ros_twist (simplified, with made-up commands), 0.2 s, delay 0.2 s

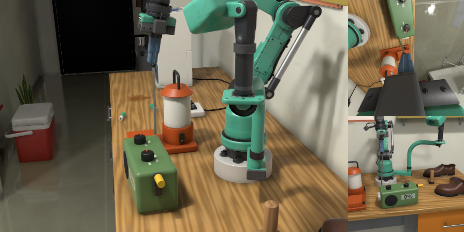R 209 49 1158, 17 3 -99, 89 42 17, 0. Camera -6 994 1366, 17 -93 -34, -99 -17 -3

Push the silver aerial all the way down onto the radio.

twist: {linear: {x: -0.064, y: 0.131, z: -0.026}, angular: {x: 0.15, y: -0.02, z: 0.00}}
gripper: {position: 0.000}
